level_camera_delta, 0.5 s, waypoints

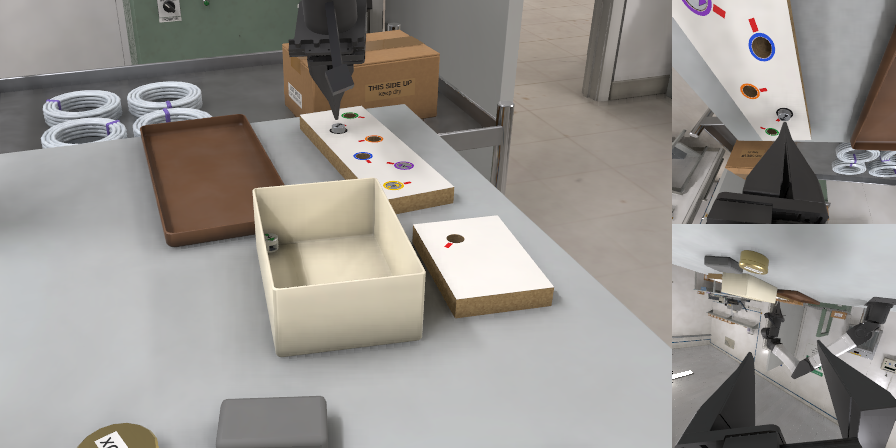R -237 238 257, 34 26 90, -90 37 23, 75. L -4 319 834, 8 93 36, -100 5 8, 0. Camera 363, -1 49 87, 100 1 0

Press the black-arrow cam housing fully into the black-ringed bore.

R500500500 L500510499500500500500
